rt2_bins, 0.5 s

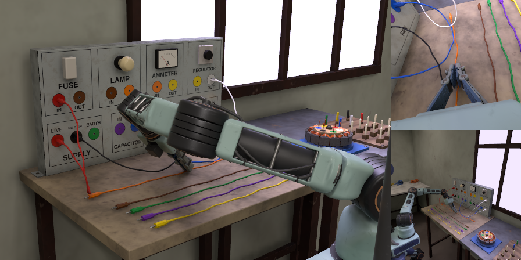R 605 -2 22, 15 -69 -71, -98 -21 0, 3. Base. Camera -421 831 504, 74 -62 -28, -64 -77 2

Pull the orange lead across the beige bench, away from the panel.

0 107 131 141 128 128 128 255 128 128 128
